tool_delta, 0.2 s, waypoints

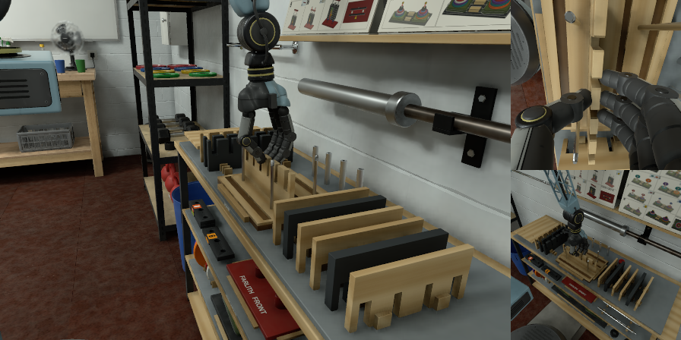R 29 262 866, 9 100 1, 93 -8 37, 6, tips 0 -16 175, 30 13 178, 0 13 178, -30 13 178. Camera 389, 0 33 94, 100 -1 0

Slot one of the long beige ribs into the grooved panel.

R498500503500502500494t500528485i500485494m500485494r500485494
